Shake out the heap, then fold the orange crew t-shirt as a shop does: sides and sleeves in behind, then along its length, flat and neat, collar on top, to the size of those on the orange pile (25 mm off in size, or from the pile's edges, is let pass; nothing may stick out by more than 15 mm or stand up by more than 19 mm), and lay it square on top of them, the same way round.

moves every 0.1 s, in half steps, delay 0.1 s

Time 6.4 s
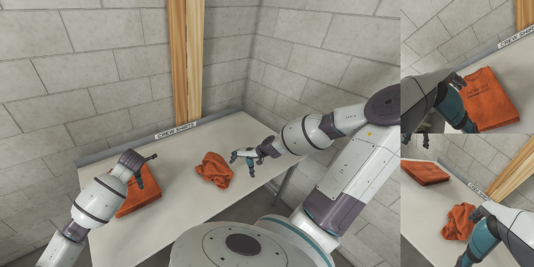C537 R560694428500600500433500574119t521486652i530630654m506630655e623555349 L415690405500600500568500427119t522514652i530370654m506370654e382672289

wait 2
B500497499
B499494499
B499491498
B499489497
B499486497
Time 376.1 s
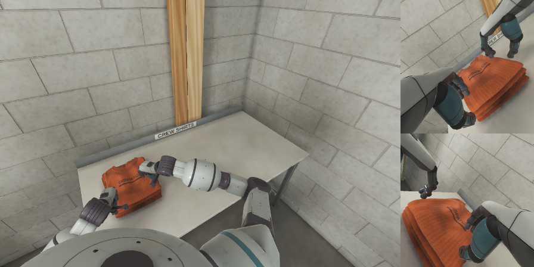C537 R427711422488598518417480552047t522524653i529592655m506592654e566687383 L392715381494599515535516408048t522476653i530408655m506408655e352711257

R450486544508478499500 L489482482
R451494540510478498500 L489484485
R452496538510474498500i500499500m500499500 L489482488
R455502535510470495500 L490484487
R452502535510470495500 L492484485
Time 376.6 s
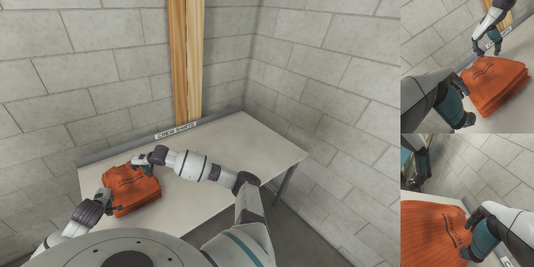C537 R414708434486596523407479532046t522525653i529591655m506592654e554683389 L389710378494599515535516408048t522476653i530408655m506407655e349709255

R449502535511470496500 L489484485
R447504534510468495500 L489484485
R449504535510468495500t500504500i500498500m500499500 L489486485
R449504535510468495500t500501500i500499500 L492486485
R449506535510468495500t500503500i500498500 L490486487
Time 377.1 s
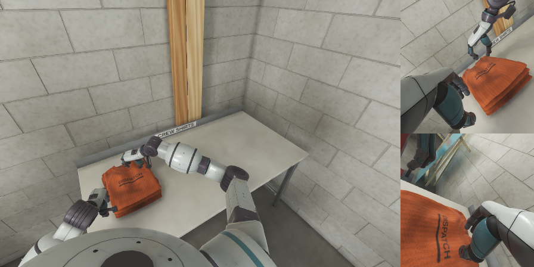C537 R401709443484595526401483502044t522526653i529590654m506591654e540679394 L386706374494599515535516408048t522476653i530408655m506407655e346707252

R449506535511468493500t499499500i500501500 L490486487
R452508535511468493500 L492488488
R456510533512468495500t500499500i501500500 L493490489
R459510533512470495500 L494490492
R462510533510472495500 L492490494
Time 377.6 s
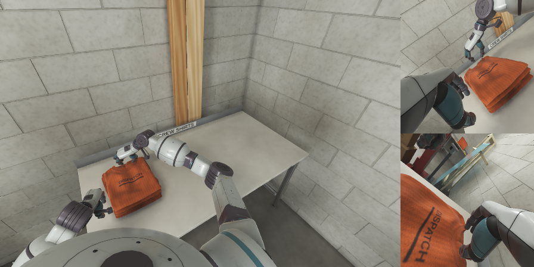C537 R388711453481594529405489472043t521526653i530590655m506590654e520675396 L384702371494599515535516408048t522476653i530408655m506407655e344705250

R464516533507480495500 L492490494e490488494
R466526534504490498500 L492492494
R470540532 L493494496
R477550527 L496496499
R486550520 L498496499
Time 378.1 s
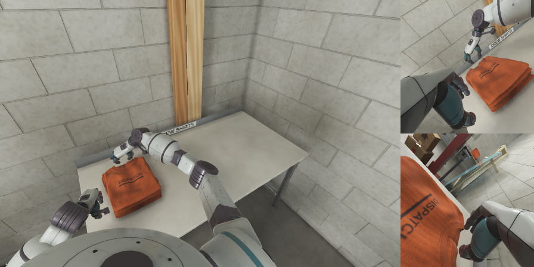C537 R379717462478593530410493457043t522526653i530589655m506590654e502672395 L382700369494599515535516408048t522476653i530408655m506407655e342703248

R494546510e482506493
R499538504501500498500e493506496
R500528500e495508496
R501518498
hold
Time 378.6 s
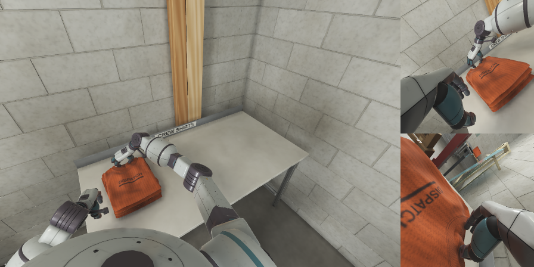C537 R377728464479593531410493457043t522526653i530589655m506590654e496674393 L382700369494599514535516408048t522476653i530408655m506407655e342703248

hold
hold
R500502500
hold
R499502502
R497500503
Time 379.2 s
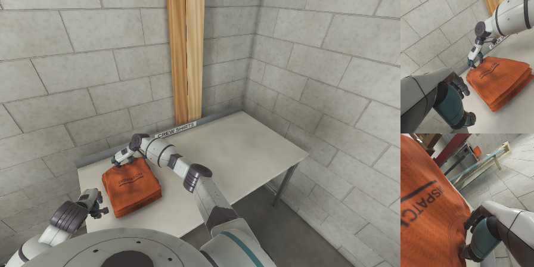C537 R377728465479593531410494457043t522526653i530589655m506590654e497675392 L382699369494599515535516408048t522476653i530408655m506407655e342703248

R496500505
R496500505
R495500506t500501500
R494500508
R494500508
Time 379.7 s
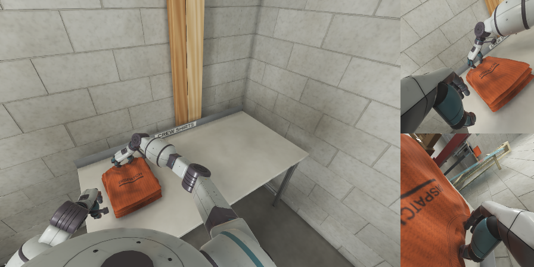C537 R376728466479593531410494457043t522526653i530589655m506590654e494674392 L382699369494599515535516408048t522476653i530408655m506407655e342703248

R495500506
R495498506t500499500
R495498506
R494500508
R495502509
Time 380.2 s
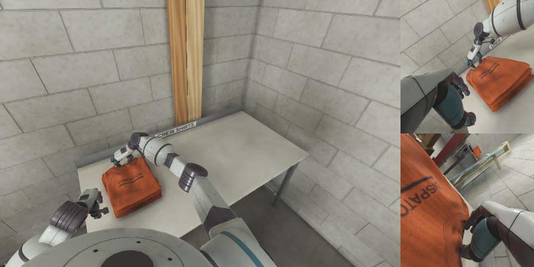C537 R375728467478593531410493457043t522526653i530589655m506590654e491672392 L382699369494599515535516408048t522476653i530408655m506407655e342703248

R495500506
R496500505
R496500505
hold
hold
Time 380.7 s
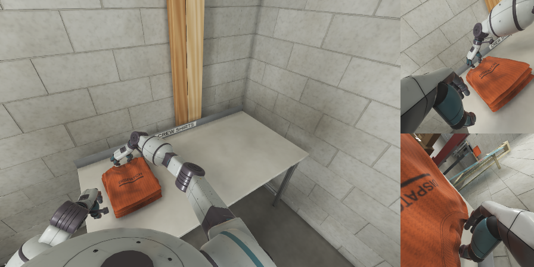C537 R374728469478593531410493457043t522526653i530589655m506590654e487671391 L382699369494599515535516408048t522476653i530408655m506407655e342703248

hold
R499494502 L503500505500506500500t500501500i500499500m500499500
R499488502 L508502512500512500500
R499480502 L511502518499518502500t500503500i500497500m500498500
R499478502i500501500 L514504520497522500500t500501500i500499500m500499500
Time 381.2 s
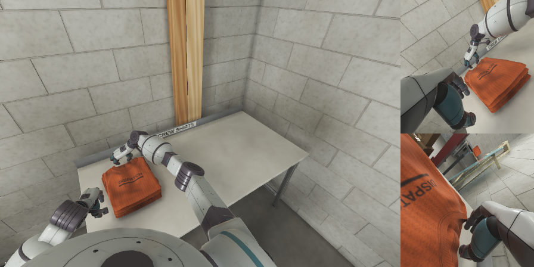C537 R373727470479593531410493457043t522526653i530589655m506590654e487670391 L383700370495599515530515406049t522477653i530407655m506407655e342703249

R500476503 L519504524497526500500t500504500i500496500m500497500
R502476501 L519506524497528500500t500501500i500499500m500499500
R500478500 L521504525497528500500t500504500i500496500m500496500
R500482500t500499500i500501500m500502500 L519504527497528500500t500501500i500499500m500499500
R500488500 L519506527497528500500t500504500i500496500m500496500
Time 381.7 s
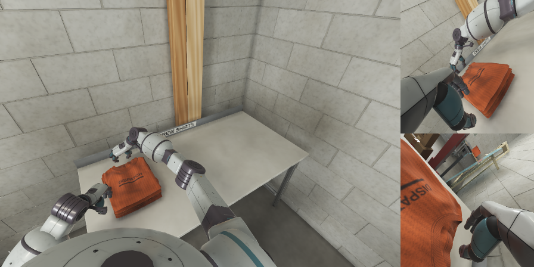C537 R373720470479593531410494457043t522526653i530590655m506590654e488668392 L388701376497599512507513401057t521481653i530403655m506403655e342700253

Rt500498500i499502500 L518508526497528500500t500501500i500499500m500499500
R500498500500498500500t500495500i499504500m500504500 L521506528498530499500t500504500i500496500m500496500
R500500500500496500500t500498500i500501500m500501500 L524508528498530499500t500501500i500499500m500499500
R500498500t500496500i500504500m500504500 L522508529497528500500t500504500i500496500m500496500
R503498500501496498500t500499500i500501500m500501500 L522508532499528502500t500501500i500499500m500499500
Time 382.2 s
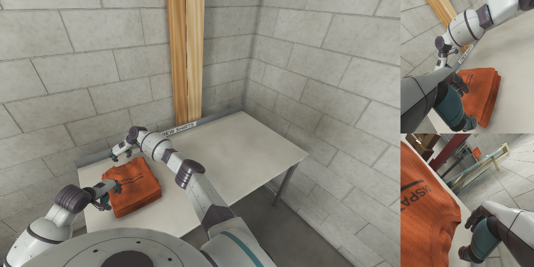C537 R373719470478593531411493455051t521522653i530593655m506594654e488667392 L394703383499599510480510402064t521484653i530400655m506399655e342698259

R506500500t500495500i500505500m500504500 L526508535497528500500t500504500i500496500m500496500
R504500498500496500500t500498500i500501500m500501500 L527510533497528500500t500502500i500499500m500499500
R504500498500496500500t500496500i500504500m500504500 L526508535497528500500t500504500i500497500m500497500
R504500498t500499500i500501500m500501500 L527510533497528500500t500502500i500499500m500499500
R506500500501498498500t500496500i500504500m500504500 L525510532497528500500t500503500i500497500m500497500
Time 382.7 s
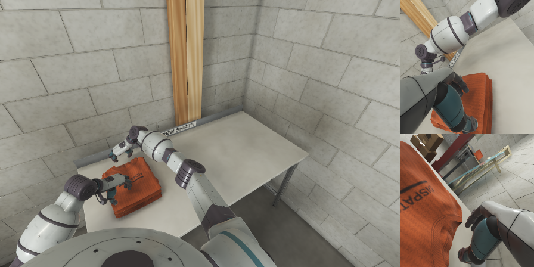C537 R374719469478593530412494453060t521518653i530598655m505598654e488667392 L401705392500600507456507410072t521488653i530396655m506396655e345696269

R505500497501496498500t500499500i500501500m500501500 L525512532497528500500i500498500m500498500
R505500497500496500500t500496500i500504500m500504500 L522512532497528500500t500503500i500497500m500497500
R505500497500496500500t500499500i500501500m500501500 L522514529497528500500
R505502497t500496500i500504500m500504500 L521516528499528502500t500503500i500498500m500498500
R504500495500496500500t500499500i500501500m500501500 L518514526499528502500i500498500m500498500
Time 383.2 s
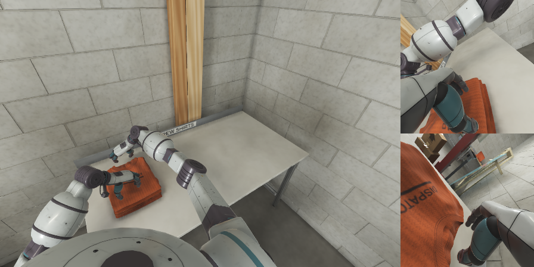C537 R376719469477592530414495450066t521515653i530602655m505602654e489667393 L407709400501600504435504425079t521492653i530392655m505392655e349694281

R505502497498496499500t500496500i500504500m500504500 L517518520497528500500t500502500i500498500m500498500
R505500497500496497500t501498500i500501500m500501500 L513520516497528500500t500502500i500498500m500498500
R504500495501496498500t501495500i500504500m500504500 L510520513497528500500i500498500m500498500e511488530
R504500495t500499500i500501500m500501500 L505520510496526502500t500502500
R504506495500498500500t500496500i500504500m500504500 L503524505499520502500
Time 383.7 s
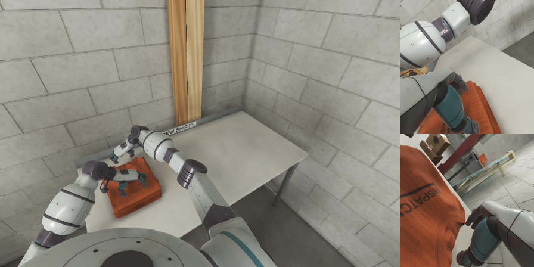C537 R377719468477593530415496447076t522510653i530606655m505606654e490668393 L411714404501600502417502444085t521494653i530389655m505389655e353692290

R503510497t500493500i500506500m500507500 L503528503499512502500
R503514497t500490500i500509500m500510500 L500528500
R503514497t500489500i500510500m501510500 L500524500
Rt500489500i500510500m501510500
Rt500491499m500510500 L500506500
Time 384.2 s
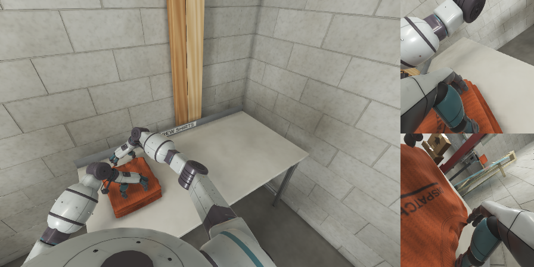C537 R378722467477593530416496446100t521497653i530618655m506618654e491670393 L411720405501600501413501450086t521495653i530389655m505389655e355693292

Rt500493499i500505500m500509500
R500500500
Rt500497500i500503500m500502500
Ri500503499
hold
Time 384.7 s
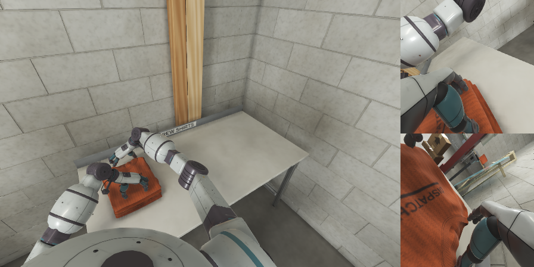C537 R378722467477593530416496446119t521487652i530627655m506628654e491670393 L411720405501600501413501450086t521495653i530389655m505389655e355693291

R500504500 L500504500
R500506500 L500508500
R500510500 L500514500
R500512500e500496500 L500516500
R500514500e498498499 L500518500
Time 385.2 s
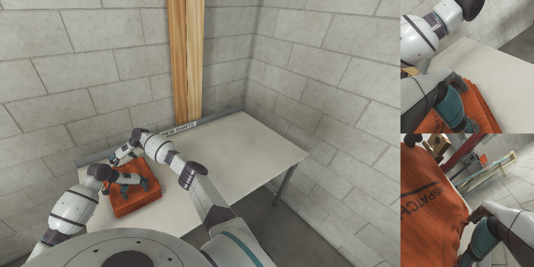C537 R378724467477593530416496447116t521488652i530622656m506628654e491670393 L411723405501600501413501450086t521495653i530389655m505389655e356694291

R500512500e498502499 L500518500
R500518500 L500520500
R500516500 L500518500
R500514500 L500516500
R500514500 L500518500
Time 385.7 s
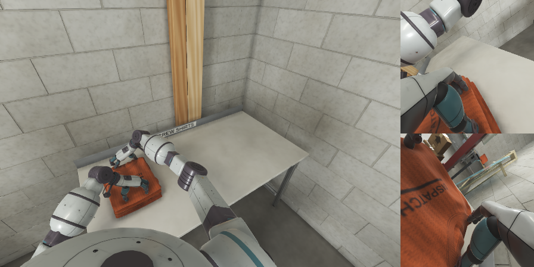C537 R378727467477593530416496447117t521488652i530622656m506628654e490671392 L411727405501600501413501450086t521495653i530389655m505389655e357696290

R500512500 L500516500t501501500i500499500
R498508499 L500514500m500499500
hold
R499506502
Ri500506498 Lt502500500i500500499m501499500
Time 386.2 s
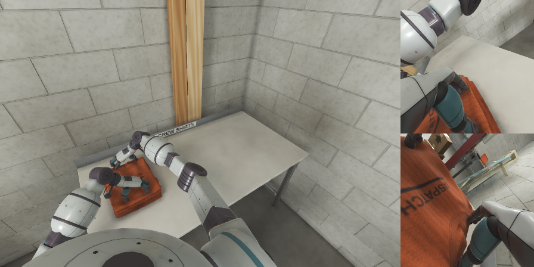C537 R378729466477593530416496447117t521488652i530622656m506628654e490671391 L411728405500600501413501450087t520496653i530388655m506389655e357696290

Rt501501500i500507498
Rt502501500i500508497
Ri500507497 Lm500499500
Ri500503499 Lt502500500
Ri500502499
Ri500501500 Li501501501
R497504503t502501500
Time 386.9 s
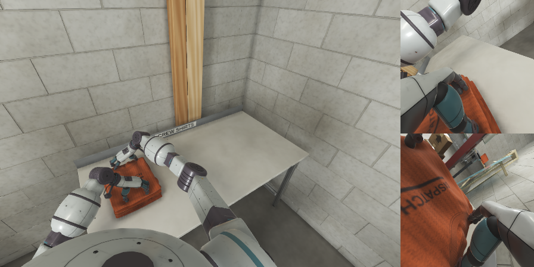C537 R378729467477593530416497447119t521488652i530627654m506628654e490671391 L411728405500600501413500450087t521496653i530388654m506389654e357696290

R496504505t502502500 Lm499499500
R495504506t502503500 Lt502500500
R495506509t502505501 Li500501500
R492506509t502505501 Lt503500500
R492506509t501504501
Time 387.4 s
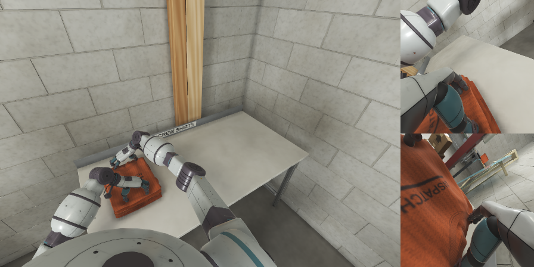C537 R377730468477593530416497447118t522489651i530628654m506628654e488671391 L411728405500600501413500450087t521496653i530388655m506388654e357696290

R492504509 Li500501500
R491506511
R491504511t500503501 Lm500498501
R494504510 Lt503499501
R494504510t499503501
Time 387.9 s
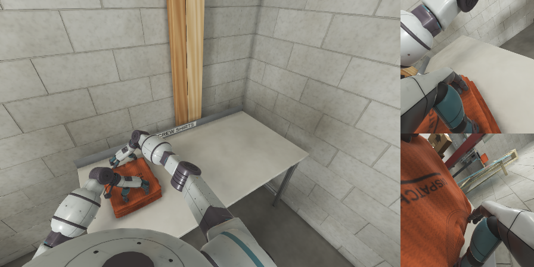C537 R376730470477593530416496447117t523491652i530628654m506628654e482668390 L411728405500600501413501450087t521496653i530388655m505388654e357696290

R492504509 Li500501500m500499500
R494504508
R495502506
hold
Rt500501500
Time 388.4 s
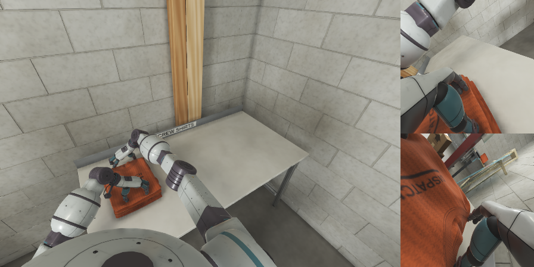C537 R374730471477593530416496447115t522492653i530628654m506628654e477665389 L411728405500600501413500450086t521495654i530389655m506388655e357696290

R500504503 Lt502500500
Li500499500
hold
hold
Lt502501500
hold
hold
Li500499500m501500500
hold
hold
Lm500499500
hold
Lm499499500
hold
Li501500500
hold
hold
Li500501500
hold
hold
Lt502500500
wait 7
Li500501501
hold
hold
Li501501500
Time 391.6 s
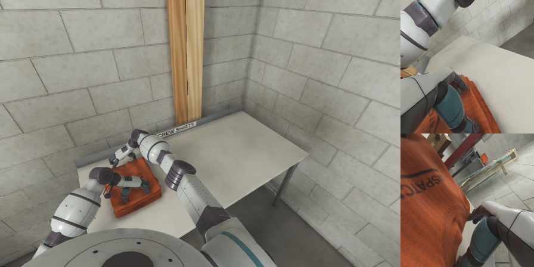C537 R374730472477593530416496447114t522493653i530628654m506628654e477664389 L411728405500600501413501450087t521496653i530388655m506388654e357696290

hold
R499498502 L498506499
R499494502 L498502499
R499488502 L500494500
R500486500t500497500 L501488498
R501484498t499496500 L501480498
R504486495t500496500 L501476498i499500499m500501500
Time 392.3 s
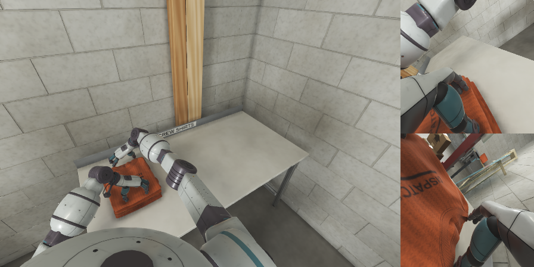C537 R374727472477593530416496447116t522491653i530628654m506628654e478664389 L411726405500600501413501450087t523496653i531389655m506388654e357696290

R506488492t500498500 L500474500t499500500
R509492489 L500476500
R512498486 L499478502t498500500i500499500
R511502483 L500478500t499500500
R510510485 L500480500
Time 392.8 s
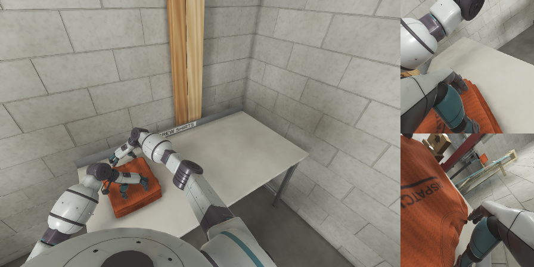C537 R376725469477593530415496447119t522488652i530628654m506628654e485667391 L411720405500600501413501450087t522496653i530388654m506389654e356694291

R506518490 L500484500
R504522495 L500490500
R501520498 L500492500
R498518499 L500494500
R500514500
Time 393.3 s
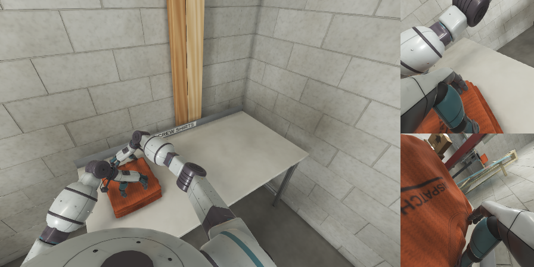C537 R377729467477593530416496447119t521488652i530628654m506628654e489672391 L411717405501600501413501450087t522496653i530388654m506389654e355692292

R500512500
hold
hold
hold
hold
Rt501502501
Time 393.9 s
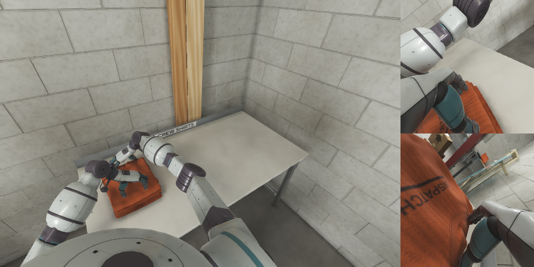C537 R377730467477593530415497447119t521487652i530628654m506628654e488672391 L411716404501600501413501450087t522496653i530388654m506389654e355692292

Ri501500500
Rt502502501
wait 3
Rt502502501
hold
hold
R500508503
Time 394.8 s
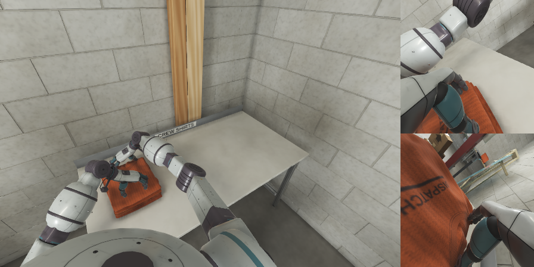C537 R377730467478593531415497447119t521488652i530628654m506628654e488672391 L411716404501600501413501450087t522496653i530388654m506389654e355692292

R499508504
R498508506t502503501
R498508506i499500500
R496508507
R495508509
